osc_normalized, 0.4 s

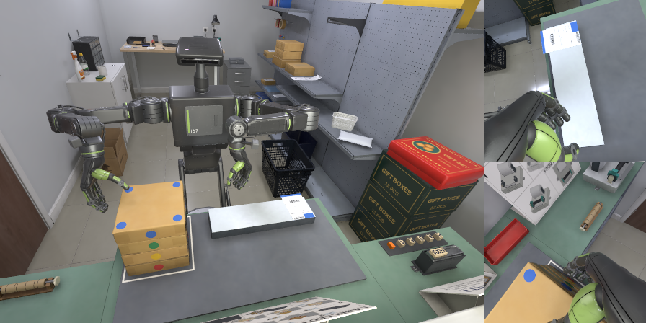R 470 -324 1074, 33 65 -69, 26 -76 -60, 80, tips 15 -1 125, 21 94 125, 4 94 125, -13 95 121, -27 96 107. L 411 73 1021, 35 -48 -80, 27 -77 58, 36, tips 15 -22 124, 21 -73 125, 4 -73 125, -12 -73 122, -28 -75 109. Base. Camera 1087 -100 1612, -79 23 -57, 24 97 6

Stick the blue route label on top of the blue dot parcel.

[0.089, -0.024, 0.106, -0.005, 0.091, 0.012, -0.66, 0.000, 0.000, 0.000, 0.000, 0.000, 0.000, 0.000, 0.000, 0.000, 0.000, 0.000, 0.000, 0.000, 0.000, 0.000, -0.156, 0.578, -0.226, -0.121, 0.220, 0.356, 0.25, -0.002, 0.035, 0.004, 0.003, -0.004, 0.001, 0.000, -0.003, 0.004, 0.000, 0.000, 0.000, 0.000, 0.000, 0.000, 0.000, 0.000, 0.000]
